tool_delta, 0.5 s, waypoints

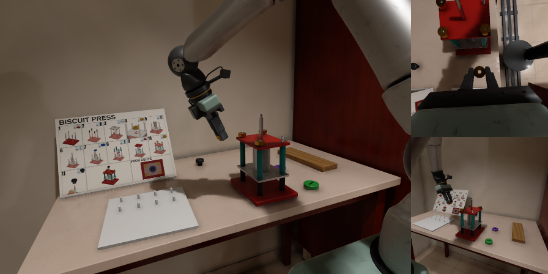R 34 161 664, 39 91 15, 35 1 -94, 26. Base. Camera 387, -1 24 97, 100 6 0

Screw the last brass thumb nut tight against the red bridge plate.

R601514536531500432490 B500500500
